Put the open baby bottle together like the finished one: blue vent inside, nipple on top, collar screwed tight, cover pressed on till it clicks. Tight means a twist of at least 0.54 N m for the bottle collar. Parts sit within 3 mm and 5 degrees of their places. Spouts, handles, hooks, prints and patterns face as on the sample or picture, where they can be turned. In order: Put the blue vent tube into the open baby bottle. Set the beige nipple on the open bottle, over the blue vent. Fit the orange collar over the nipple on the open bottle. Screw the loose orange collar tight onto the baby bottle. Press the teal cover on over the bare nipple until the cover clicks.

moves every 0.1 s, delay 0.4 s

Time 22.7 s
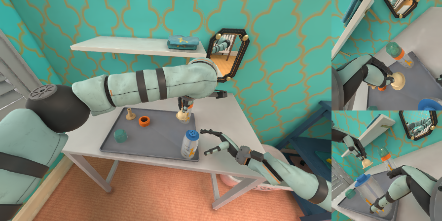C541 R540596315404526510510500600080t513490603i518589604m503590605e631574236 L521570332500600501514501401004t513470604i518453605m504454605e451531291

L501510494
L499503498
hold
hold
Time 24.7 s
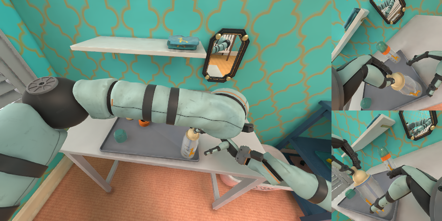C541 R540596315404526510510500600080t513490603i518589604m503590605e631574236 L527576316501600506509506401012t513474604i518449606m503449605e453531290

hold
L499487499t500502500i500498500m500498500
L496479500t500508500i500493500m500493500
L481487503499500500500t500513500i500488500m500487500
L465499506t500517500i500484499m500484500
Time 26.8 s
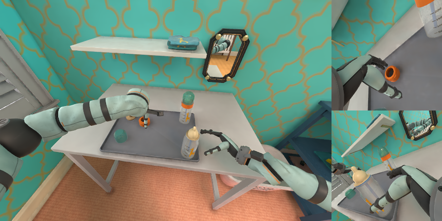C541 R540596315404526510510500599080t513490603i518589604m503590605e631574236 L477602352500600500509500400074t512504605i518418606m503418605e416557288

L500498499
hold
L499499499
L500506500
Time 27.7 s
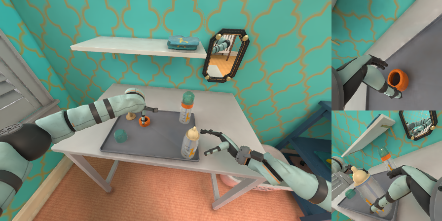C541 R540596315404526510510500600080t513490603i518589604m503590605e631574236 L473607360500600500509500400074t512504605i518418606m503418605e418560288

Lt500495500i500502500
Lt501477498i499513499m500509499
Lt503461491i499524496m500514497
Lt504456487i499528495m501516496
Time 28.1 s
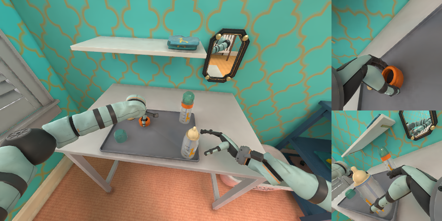C541 R540596315404526510510500600080t513490603i518589604m503590605e631574236 L474614360500600500509500400056t512495605i518427606m503426605e418564288

Lt504456486i499529494m501518496
Lt503458487i499528494
Lt502464491i499524496m501516497
Lt501472494i499518497m501512498e502506499
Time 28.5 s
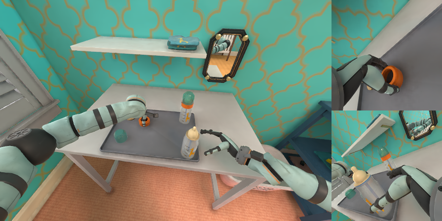C541 R540596315404526510510500600080t513490603i518589604m503590605e631574236 L473614360500600500509500400051t513492605i518428606m503428605e418564288

Lt501480497i499512499m500509499e503513498
L500497498t500486499i499508500m500507500e504514497
L500488498500498500500t500490499i499505500m500505499e503505499
L501477497500497500500t500492500i499504500
L508468492500495500500t500491500i500505500
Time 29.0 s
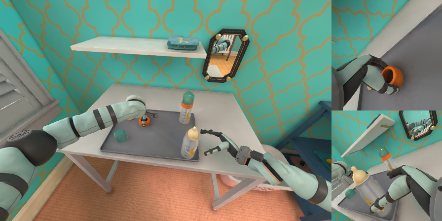C541 R540596315404526510510500600080t513490603i518589604m503590605e631574236 L473614360500600500509500400052t513493605i518429605m503428605e419566287

L515461486500494500500t501482498i500510499m501508499
L521460481500493500500t502469495i500518498m501511499
L525460478500493500500t503459489i499525495m501515497
L526461477500493500500t503462490i499523496
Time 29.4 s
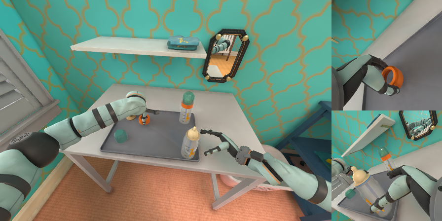C541 R540596315404526510510500600080t513490603i518589604m503590605e631574236 L475606359500600500514500401054t512495605i518428605m503428605e420565288

L526461477500493500500t502466492i499521497
L526460477500493500500t502471495i499518498m500512498
L526461476500493500500t501479497i499513499m500510499e523460503
L525461476499493500500t501484498i499509499m500508499
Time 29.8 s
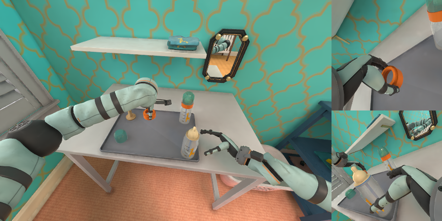C541 R540596315404526510510500600080t513490603i518589604m503590605e631574236 L486589350500600500524500403052t512493605i518429605m503428605e426556291

L525461476499492500500t501488499i499506500m501506499
L528465475500492500500t501491500i499504500
L531470473500492500500t500493500i499503500m500505499
L534482470500491500500t500488500i499506500m500506500
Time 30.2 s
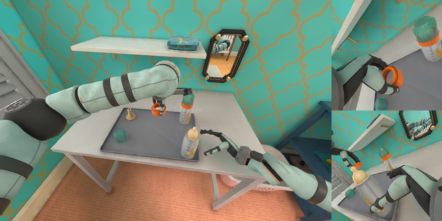C541 R540596315404526510510500600080t513490603i518589604m503590605e631574236 L496574341500600501533501406052t512494604i519429605m503428605e433544292

L536494468500491500500t501479498i499511499m500508499e539471486
L534506470500492499500t502470495i499517498m501511498e538484489
L530515473500493499500t502468494i499519498m501513498e534499492
L522516479499495500500t501469495i499518498
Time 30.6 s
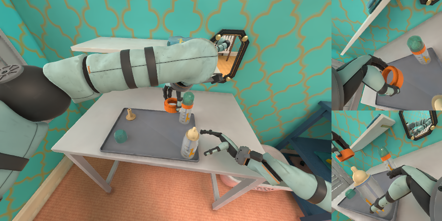C541 R540596315404526510510500600080t513490603i518589604m503590605e631574236 L511560329500600501547501412054t513495604i518428605m503429605e450523289

L514512486499496500500t501473496i499516499m500512498
L506506493t501476497i499514499m500510498
Lt501478497i500512499m501509498
L499498498t500479498i500511499
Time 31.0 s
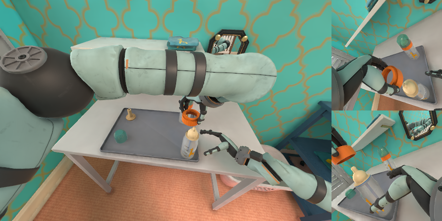C541 R540596316404526510510500600080t513490603i518589604m503590605e630575237 L525566318499600500556501417052t513494605i518429605m503429606e464519284

hold
R498499499 L499500499i499512499
R489501499 L499507500t501477497
R479503500e490524509 L499515500t501473496i499514498m500510498e501505501
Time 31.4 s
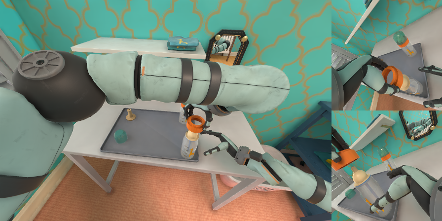C541 R540596316404526510510500600080t513490603i518589604m503590605e631575237 L527568316500600500558500418053t513494605i518429606m503429605e467519283

R474504500e486530510 L498516500t502472495i499515498m500511498e502505501
R473504500e484530510 L498513500
R476503501e483528509 L499512499t502473496
R480503500e484525507 L499512499t501476497i499513499m501510499e502505501
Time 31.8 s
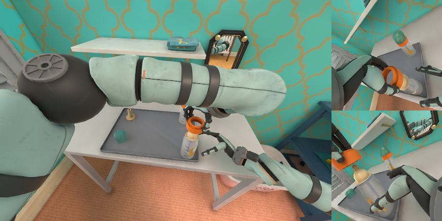C541 R535597316404526510510500599080t513490603i518589604m503590605e628580239 L527572316500600500558500418052t512494605i518429605m504429605e467520284

R488501500e490514504 L499507499t501479497i499511499m501509498
Lt501481498i499510499m501508499
L499499498t501482499i499509500
R499499498
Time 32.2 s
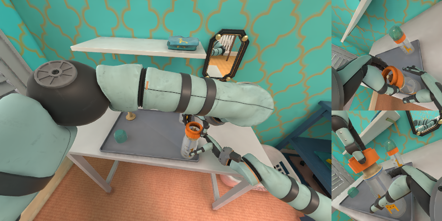C541 R525599316404526510510500600080t513490603i518589604m503590605e621592242 L527578316500600500558500418052t512494605i518429605m503429605e468522284

hold
Lt501476497i499513499m500510499
L499499499t502465492i499520496m500514497
R498499499 L499501499t503462491i499523496m500515497
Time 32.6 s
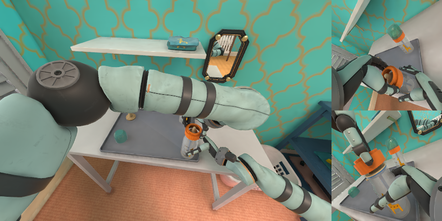C541 R524600317404526510510500600080t513490603i518589604m503590605e620594242 L527579316500600500558500418053t513494605i518429605m504429605e468522284

R497499499 L499504499i499522496
R497499499e496506501 L499506499t502468493i499519497m501513497
R496499499e495508500 L499508499t501472495i499516498m501511498
R495499500e494507501 L499508499t501478497i500512499m501509498
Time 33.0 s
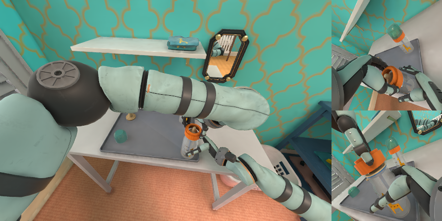C541 R524600316404526510510500600080t513490603i518589604m503590605e620594242 L527579316500600500558500418052t513493605i518429605m503429605e468522284

R495499501e494506502 L499507498t500484499i500508500m501508499
Re496504502 Lt500488499i500506500m501506499
R498499499 L499501498t500491499i499504500m501505499
Lt500486499i499508500m501507499
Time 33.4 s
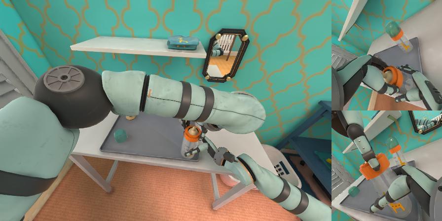C541 R522600316404526510510500600080t513490603i518589604m503590605e618597242 L527583316500600500558500418052t513494605i518429605m503429605e468524285

Lt501478498i499513499m501510499
Rt500502501i500498501m500497500 Lt501470495i499518498m500513498
Rt500505501i500495501m500495500 L499500498500502499500
Rm500495500 L499500498500504499500t501472495
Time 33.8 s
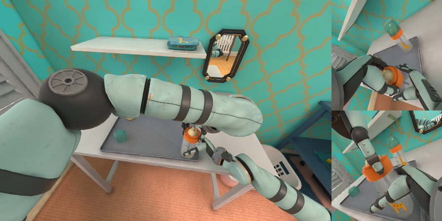C541 R522600317404526510510500600080t513490603i518589604m503590605e617598242 L527584316499600500558500418053t513494604i518428605m503428605e468525285

Rt500506500i500495500m500495500 L499500499500504500500t501474496i499516498m501512498
Rt500506500i500495500m500495500 L499500499500504500500t501476496i499515498m501511498
Rt500506500i500495500m500495500 L499500498500504500500t500478497i499513499
Rt500506500i500495500m500495500 L499500499500504500500t500481498i499511499m501509499
Rt500506500i500495500m500495500 L499500499500505500500t500483498i499509499m501508499
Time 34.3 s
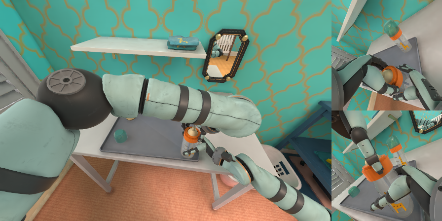C541 R522600317404526510510500600077t513494604i518584605m503585605e617598242 L527584316500600500554500416052t513493604i518429605m503428605e467525286

Rt500506500i500495500m500495500 L499500499500507500500t500484499i499508500
Rt500506500i500495500m500495500 L499500498500514500500t500484499m501507499
Rt500505500i500495500m500495500 L499500498500524500500t500485499
Rt500499500i500495500m500495500 L499500498499537500500t500480498i500511499m501508499e466531514
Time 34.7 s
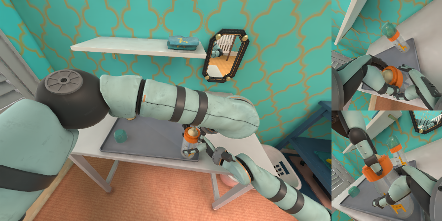C541 R522600317404526510510500600065t513501604i518578605m504579605e617598242 L527584316500600501550500413052t513494604i518429605m503429605e466526286

Rt500499500i500495500m500495500 L499501498499547500500t499476497i500514499m501510499
Ri500495500m500495500 L498501498500551499500t499475497i499515499
Ri500495500m500495500 L498501498500552499500t499476497i499514499
Ri500495500m500495500 L498501499500552500500t499477497
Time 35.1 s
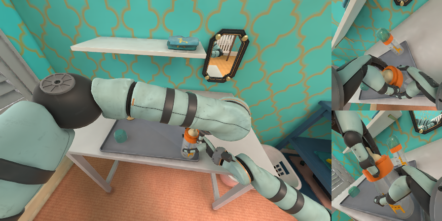C541 R522600317404526510510500599052t513507604i518571605m504573605e617598242 L527584316500600500522500402053t513494604i518428605m503428605e455533291

Ri500495500m500495500 L499501499500552500500
Ri501500500m500495500 L498501499500552500500
Rt500502500i500499500m499500500 L498501499500552499500t500478498i499513499
Rt500519499i500489498m500496499 L498501499500552499500e508521498
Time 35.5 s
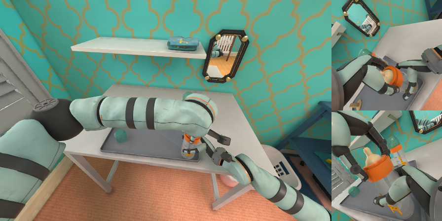C541 R522601317404526510510500599048t513505604i518565605m504567605e617598242 L527584316500600500448500414052t513493604i518429605m504428605e439550293

Rt502536493i499478494m500490497 L498501499500553500500
Rt504545486i499472490m501485495 L498501499499552500500
Rt503541487m500485495 L498501499499552500500t501474496i499515498m500512498
Rt503538488 L498501500500552500500t502471495i499518498m500513498
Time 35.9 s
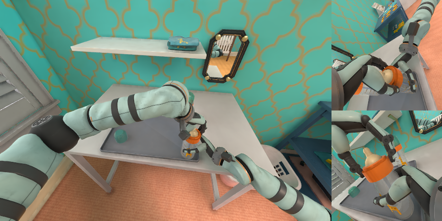C541 R522601317404526510510500599046t513505604i518564605m503564606e617598242 L527585316500600500403500476053t512494604i518429605m504428605e437560292

L498501500500551500500t502469494
Ri499475492 L499500499500542500500t502470495m501513498
L499500499501530500500t501478497i500513499m501510499
L498500498501516500500t500492500i500504500m500503500
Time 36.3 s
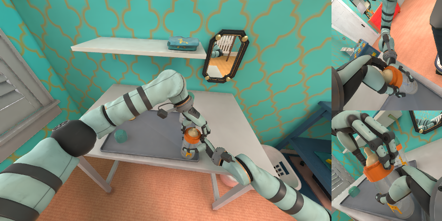C541 R522601317404526510510500599035t514513603i518561604m503562605e617599242 L526585316500600500415500553052t512493605i518429605m503428605e452558292

Lt500501500i500499500m500499500
L498500499500499501500i500498500m500498500
L498500499500495501500t500501500i500498500m500498500
L499500498500487500500t500501500i500498500m500498500
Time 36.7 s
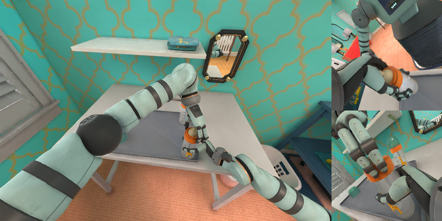C541 R522600317404525510510500599035t513513603i517561604m503562605e617599242 L526585316501600500455500589052t512494605i518429605m503428605e467551289

L499499498500477500500t501505500i500495500m500494500
L499498498500463500500t501505500i500494500m501494500
L499498498500452500500m501496500
L499499499500447499500
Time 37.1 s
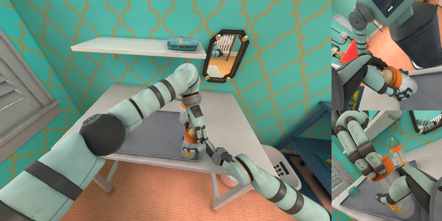C541 R522600317404525510510500599035t513513603i517561604m503561605e617598242 L526585316500600500451500587057t511496605i518427605m502426605e463553290

L500499499500447499500e461509500
Rt503536488m501486494 L501498499500447499500
L501498499500447499500
L500498499500447499500e490483501
